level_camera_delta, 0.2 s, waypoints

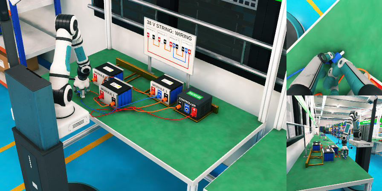R -404 1376 2153, -23 93 29, 78 0 63, 12, tips 0 -10 149, -20 6 93, 7 14 144, -9 14 145, -26 -8 108. Base. Camera 1394, 0 54 84, 100 -1 0

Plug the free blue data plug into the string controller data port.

R500480490500500500488t500519489i500500500m495488493r503493496l500500500 B500500500
